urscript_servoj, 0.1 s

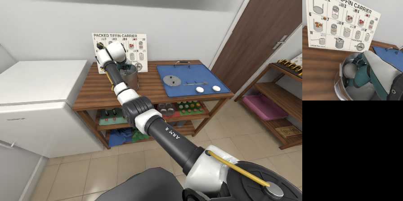R joints 75 -13 45 -27 -79 55, 767 -132 123, 18 19 -97, 74 -67 0, 34, tips 15 12 125, 15 79 125, 6 44 66, -10 41 59, -22 40 54. Torso joints 233. Base. Head -25 40. Camera 137 -38 507, 60 -32 -73, -42 -91 6
servoj([1.3089, -0.2338, 0.7882, -0.4639, -1.3720, 0.9637])
rq_move(164)
set_thumb([0.015, 0.012, 0.125])
set_index([0.015, 0.079, 0.125])
set_middle([0.006, 0.044, 0.066])
set_ring([-0.010, 0.041, 0.059])
set_little([-0.022, 0.040, 0.054])
set_torso([0.233])
set_base([0.000, 0.000, 0.0000])
set_head([-0.4388, 0.6986])

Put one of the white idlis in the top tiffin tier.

rq_move(163)
set_thumb([0.016, 0.011, 0.125])
set_index([0.015, 0.080, 0.126])
set_ring([-0.010, 0.041, 0.060])
set_little([-0.021, 0.040, 0.054])
set_base([0.000, 0.000, -0.0002])
